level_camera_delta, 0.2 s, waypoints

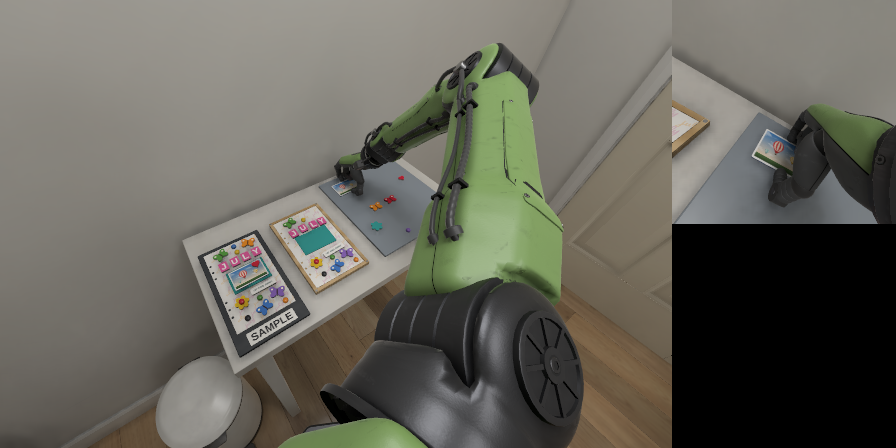R 34 556 642, -9 99 -6, -56 0 83, 28, tips 16 17 107, 16 76 108, 6 44 70, -10 40 62. Base. Head -51 48. Camera 553, 0 74 67, 100 0 0

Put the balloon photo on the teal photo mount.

R500501500500500500485t500505499i501495500m500500499r500501499 B500500500 E501500
